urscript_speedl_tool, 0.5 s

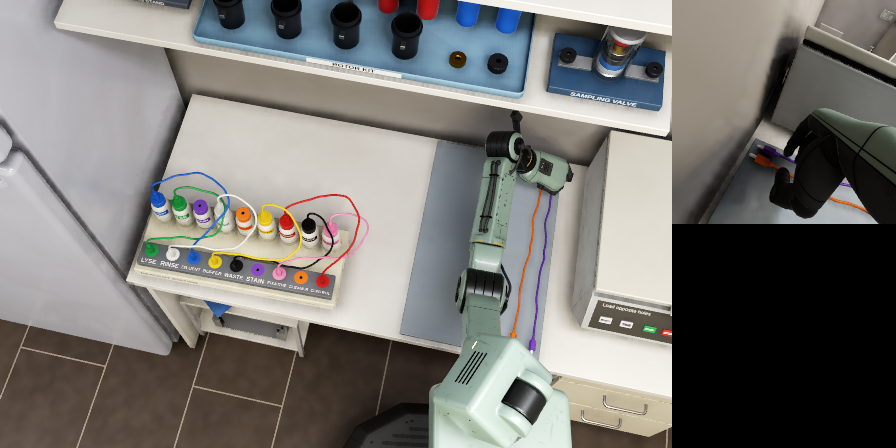R 496 1740 907, 7 97 23, 96 0 -29, 11, tips 22 35 128, 23 77 131, 8 53 89, -13 48 80. Base. Camera 2530, -2 91 41, 100 2 0

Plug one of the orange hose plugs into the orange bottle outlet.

speedl(in_tool([0.032, -0.006, 0.052, 0.01, 0.00, -0.01]), a=5)
rq_move(229)
set_thumb([0.000, 0.000, 0.000])
set_index([0.000, 0.000, 0.000])
set_middle([0.000, 0.000, 0.000])
set_ring([0.000, 0.000, 0.000])
set_base([0.000, 0.000, 0.000])
